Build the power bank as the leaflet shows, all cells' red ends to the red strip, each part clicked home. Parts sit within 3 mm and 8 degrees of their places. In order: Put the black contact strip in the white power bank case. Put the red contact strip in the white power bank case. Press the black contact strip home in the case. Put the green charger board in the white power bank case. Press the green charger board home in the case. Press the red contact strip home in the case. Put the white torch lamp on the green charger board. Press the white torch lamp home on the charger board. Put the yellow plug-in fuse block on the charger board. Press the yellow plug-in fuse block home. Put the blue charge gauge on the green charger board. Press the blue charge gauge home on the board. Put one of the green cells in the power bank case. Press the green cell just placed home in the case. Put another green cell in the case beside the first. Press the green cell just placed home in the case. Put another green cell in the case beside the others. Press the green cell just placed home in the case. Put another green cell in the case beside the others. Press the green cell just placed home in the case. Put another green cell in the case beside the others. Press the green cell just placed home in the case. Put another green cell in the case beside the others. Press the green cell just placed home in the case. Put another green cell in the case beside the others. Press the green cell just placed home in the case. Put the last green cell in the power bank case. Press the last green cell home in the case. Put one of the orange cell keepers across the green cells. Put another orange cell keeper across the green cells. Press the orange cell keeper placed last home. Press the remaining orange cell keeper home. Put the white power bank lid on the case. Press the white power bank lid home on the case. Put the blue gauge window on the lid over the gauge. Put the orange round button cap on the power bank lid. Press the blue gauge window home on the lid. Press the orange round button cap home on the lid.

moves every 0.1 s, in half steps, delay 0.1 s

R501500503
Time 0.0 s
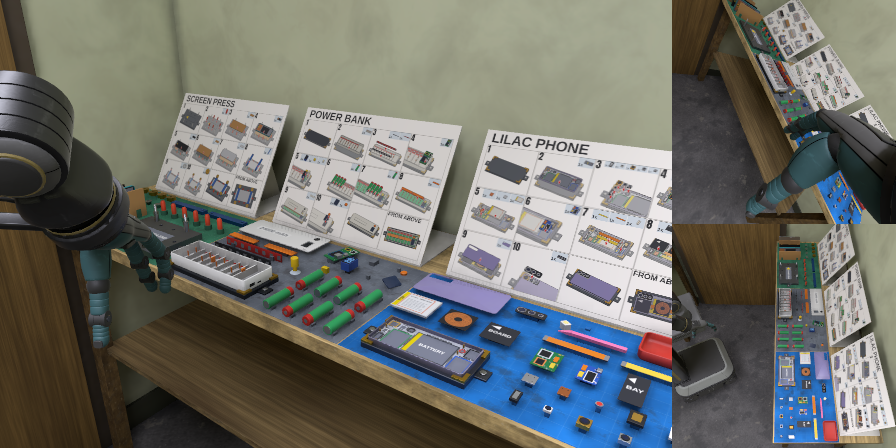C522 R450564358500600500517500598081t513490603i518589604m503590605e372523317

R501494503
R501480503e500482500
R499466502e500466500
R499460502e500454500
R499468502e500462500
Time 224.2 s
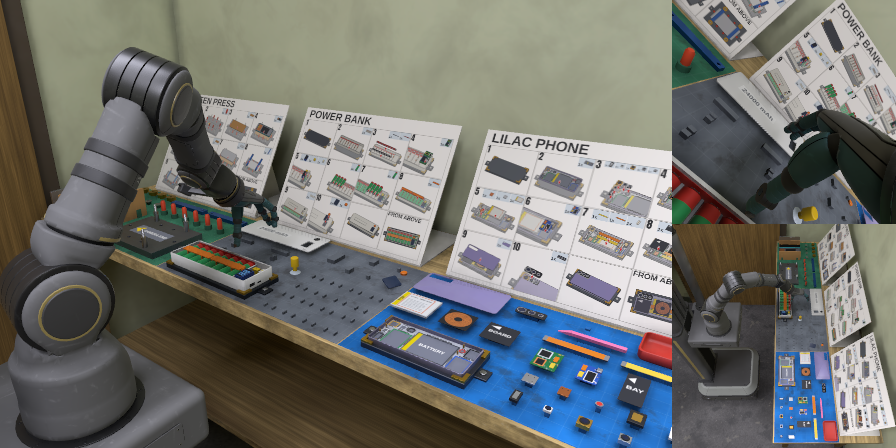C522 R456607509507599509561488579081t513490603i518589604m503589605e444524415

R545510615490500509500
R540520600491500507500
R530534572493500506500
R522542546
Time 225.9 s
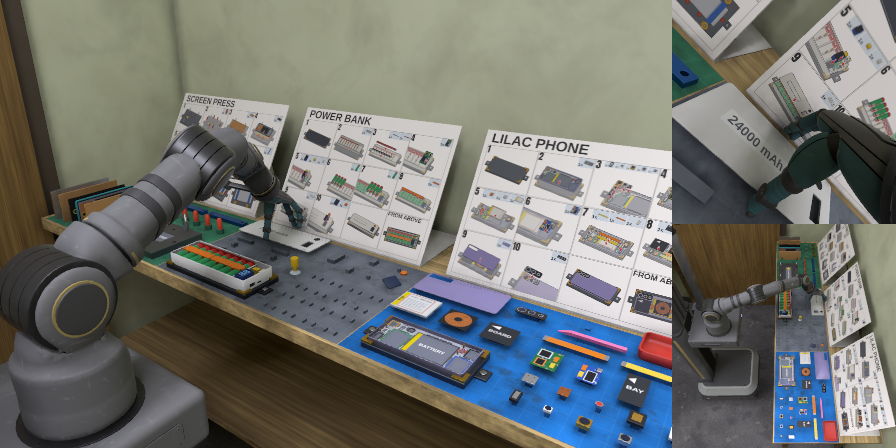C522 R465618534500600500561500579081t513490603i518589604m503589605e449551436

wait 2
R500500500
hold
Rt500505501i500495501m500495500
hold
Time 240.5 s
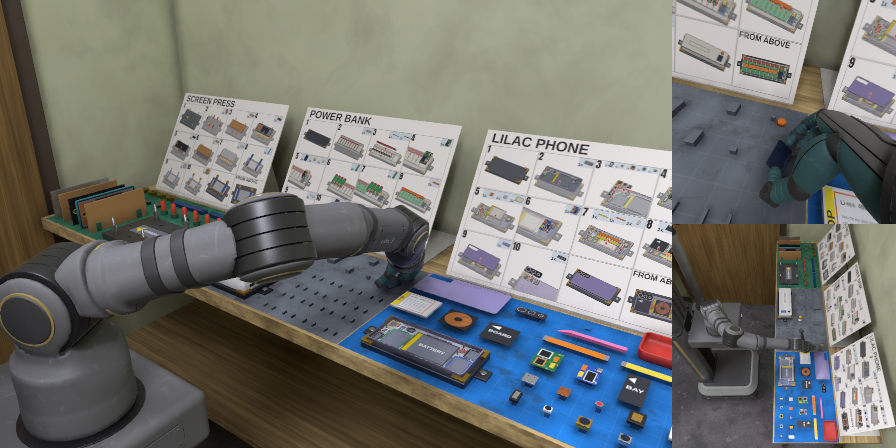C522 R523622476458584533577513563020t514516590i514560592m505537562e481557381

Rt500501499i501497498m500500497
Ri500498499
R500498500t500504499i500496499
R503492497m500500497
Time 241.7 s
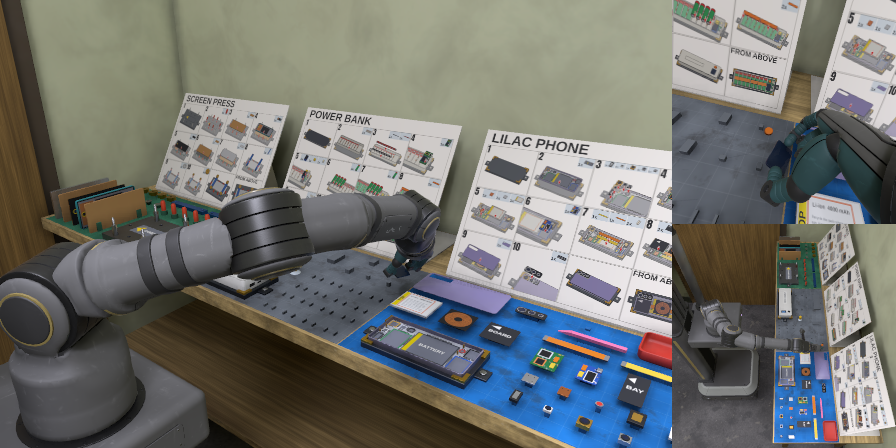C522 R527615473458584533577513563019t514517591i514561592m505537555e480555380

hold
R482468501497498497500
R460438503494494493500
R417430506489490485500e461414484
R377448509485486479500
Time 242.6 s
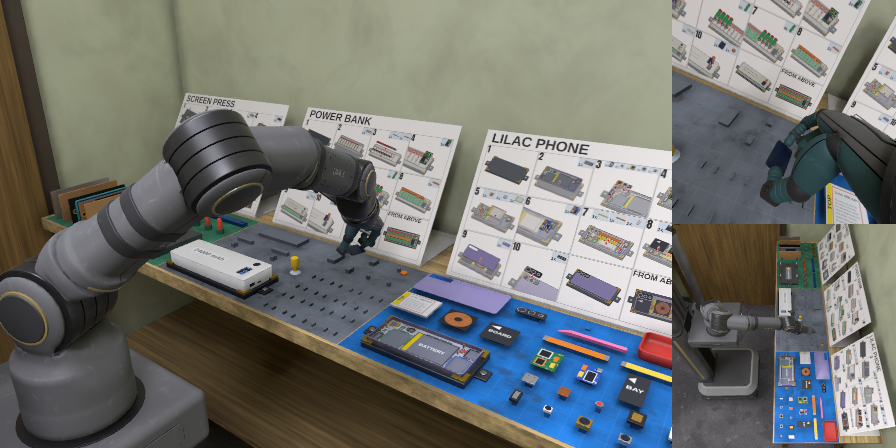C522 R503604475469593521572508569019t514517591i514561592m505537555e468533378

R334500508482482471500
R334502508483482469500e350424556
R343512507484484471500
R361524506485486474500
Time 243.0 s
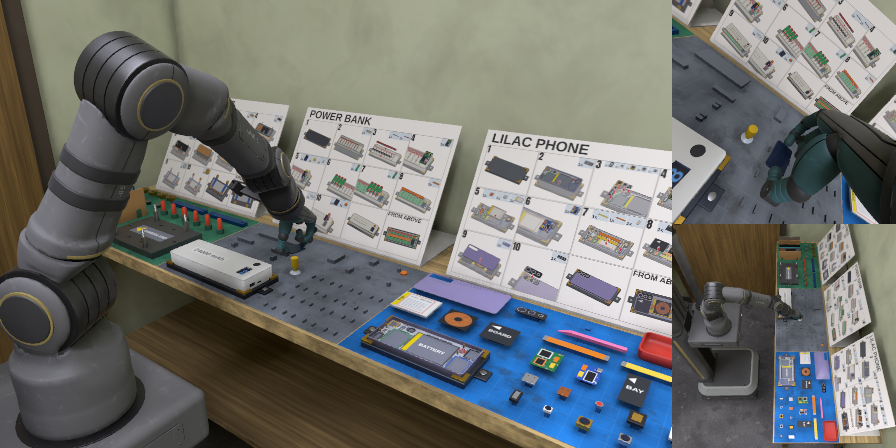C522 R475604476485599508565503576019t514517591i514561592m505537555e445515388

R397540506491490481500
R435550505495492487500
R468542504
hold
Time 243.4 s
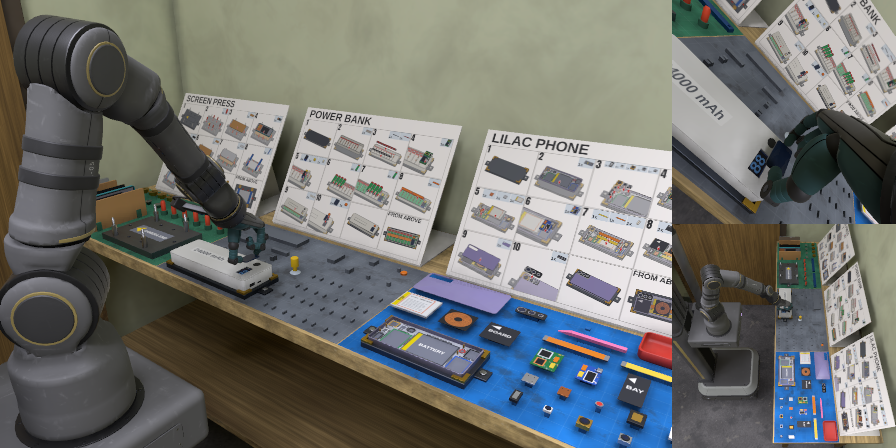C522 R456610476498600501560500580019t514517591i514561592m505537555e431512395

hold
hold
hold
R503502499502502501500
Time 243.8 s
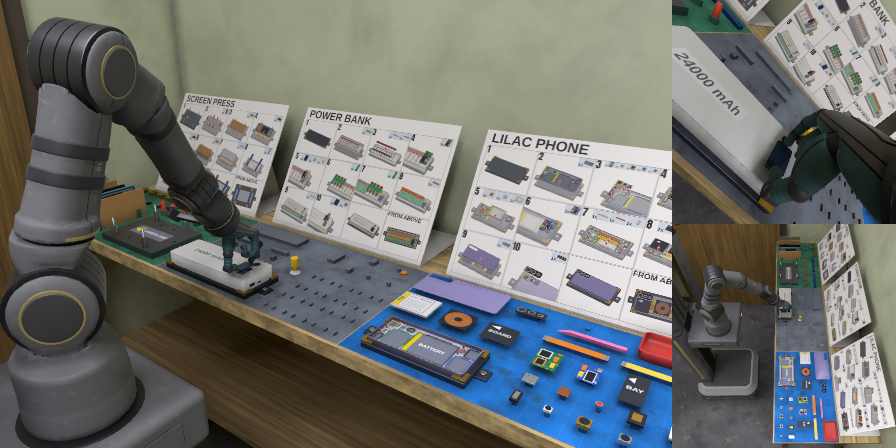C522 R454613477499600501559500581019t514517591i514561592m505537555e432513397

R503506499501502503500
R503508499501504503500
R502508501
hold
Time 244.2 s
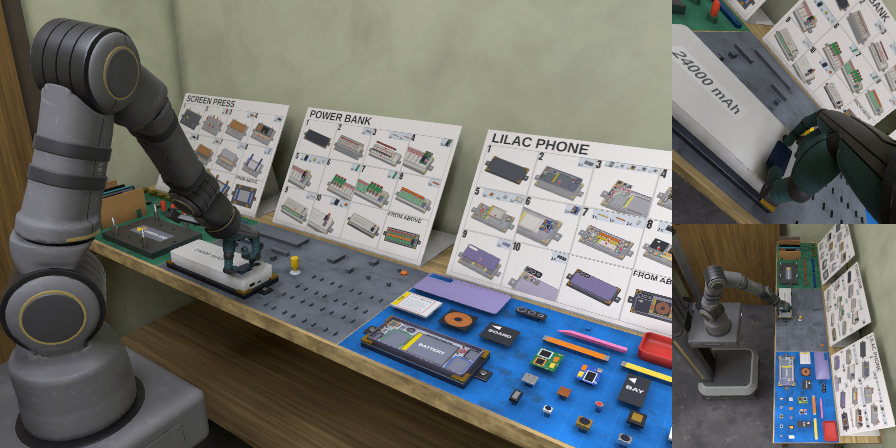C522 R454614476498600501560500580019t514517591i514561592m505537555e433513397

R500502500
hold
Rt501503499m500501499
hold
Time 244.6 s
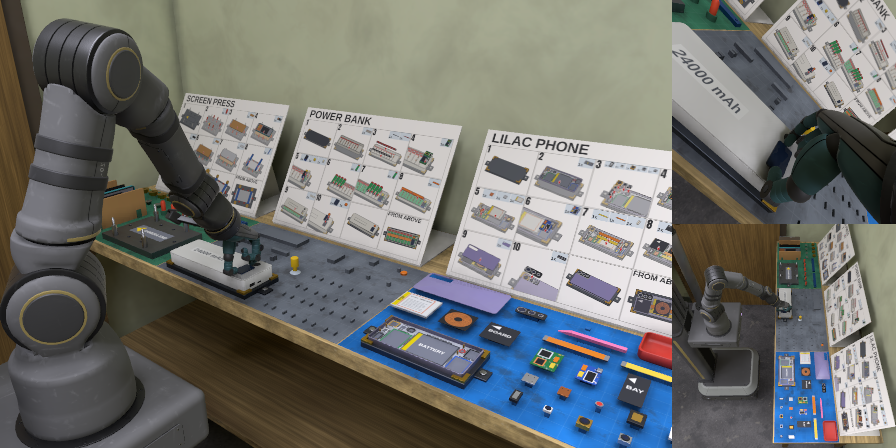C522 R454614476498600501561500579019t514517591i514560592m505537555e433513397

hold
Rt500501499i500497499
Rt499500500i500501500m500499501
Rt499499500
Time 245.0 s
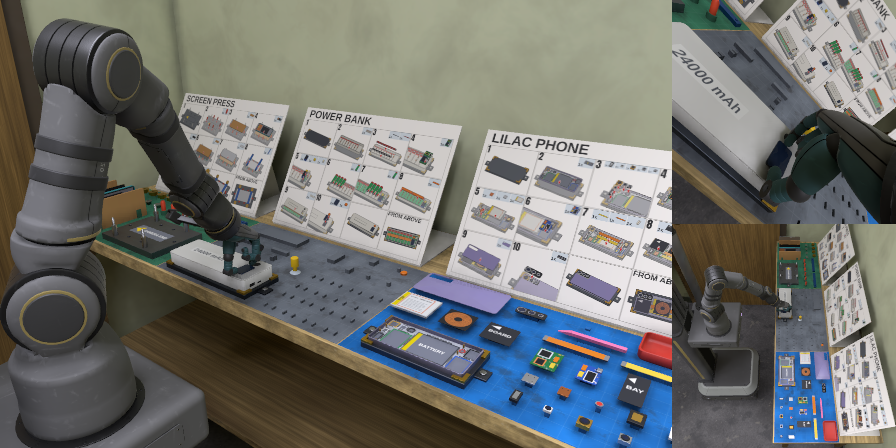C522 R454614476498600501561500579020t514517591i514560592m505538554e433513397

Rt499498500i500502500
Rt500497500i500503500
Rt500496500i499505500m500500503
Rm500500505
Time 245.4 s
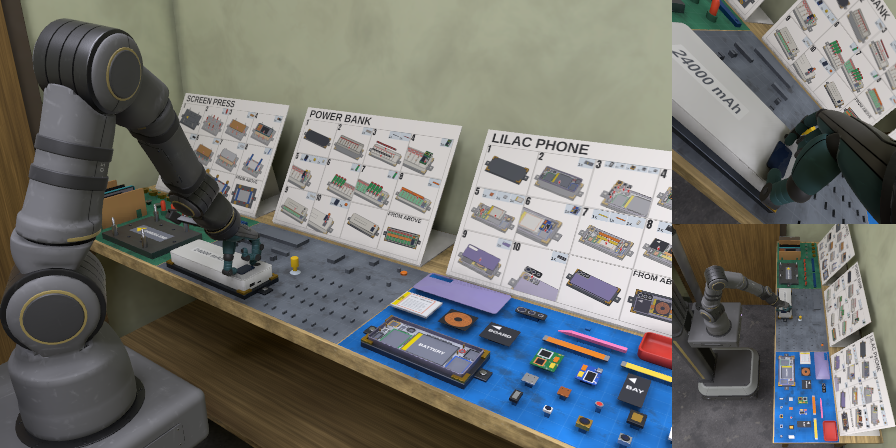C522 R454614477498600501561500579023t513514591i514563592m505537555e433513397

Rm500500505
Rm500500504
hold
R503496499
R503492499m500500501
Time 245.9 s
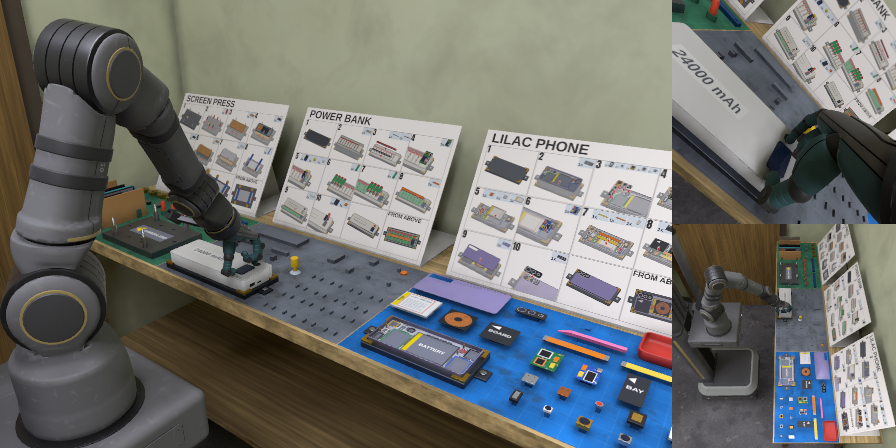C522 R454614476498600501561500579027t513512591i513566592m505537561e433513397

R502484501
R502478501
R500478500
R503484499
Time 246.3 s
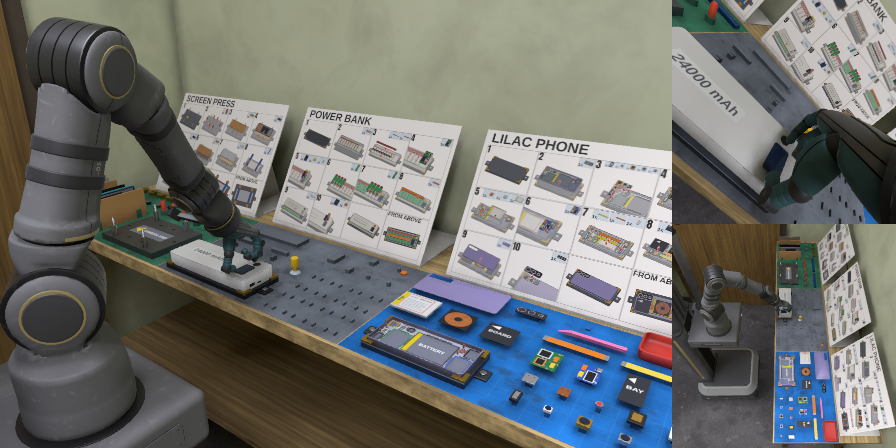C522 R454612477498600501561500579027t513512591i513566592m505537562e432512396

hold
hold
hold
R500500500
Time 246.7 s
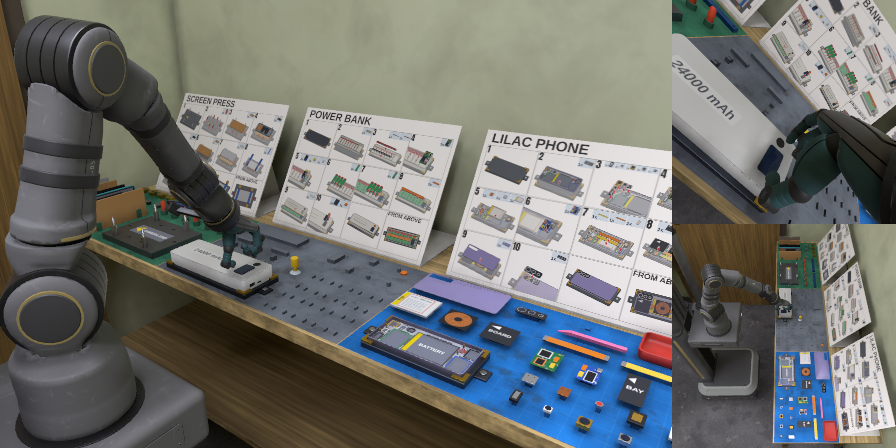C522 R454610476498600501561500579027t513512591i513566592m505537562e430512395

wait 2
R524476504500506500500t500503500i500497500
R551456507500512500500t501509500i501491500
R592456513500522500500t500507500i500498499
R622472519500528500500t500503499i501498498m500500499e569518507
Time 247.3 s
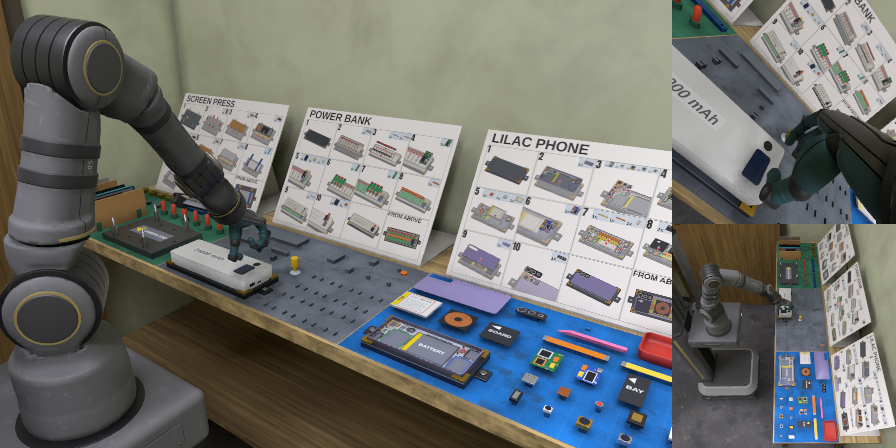C522 R459606477498600501564500577019t514517591i514561592m505537562e430512394

R645490522498532499500t500499500i501496500m500500501
R654496522498534499500t501504500m500500501
R656500521499534497500t500502500i500496501m500500501
R656500521499536497500t500503500i500497500
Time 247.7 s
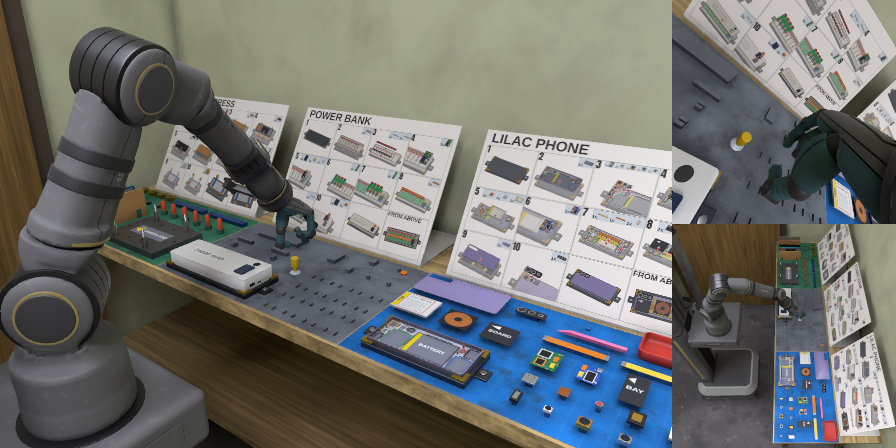C522 R482604481498600501577501564015t514520591i515557592m505537563e443516396

R656500523499536497500t500503500m500500499
R656502523499536497500t500499500
R653504524499536497500t500502499i500496499m500500498e572578546
R649512522499534497500t500499500i500499500m500500501
